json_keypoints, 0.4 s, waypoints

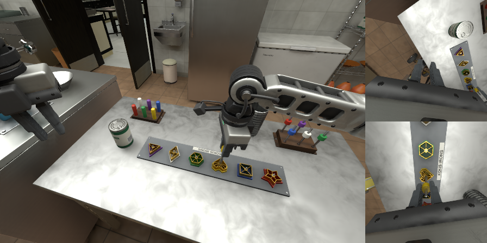R 386 -105 101, 0 0 -100, 100 1 0, 18. L 315 285 233, 0 0 -100, 59 -81 0, 20. Base. Head 3 43. Camera 123 4 451, 73 4 -68, 5 -100 0
{"right": {"points": [385.5, -105.2, 221.0, 366.6, -105.4, 100.9, 405.0, -105.2, 101.0]}, "left": {"points": [315.3, 284.9, 352.8, 327.0, 268.8, 232.8, 303.4, 301.0, 232.8]}, "base": [0.0, 0.0, 0.000], "head": [0.051, 0.749]}

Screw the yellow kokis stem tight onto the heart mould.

{"right": {"points": [385.5, -105.3, 221.1, 359.6, -110.4, 101.0, 412.0, -100.4, 101.2]}, "left": {"points": [315.8, 285.5, 352.0, 327.2, 269.5, 232.0, 303.6, 301.7, 232.1]}, "head": [0.047, 0.743]}
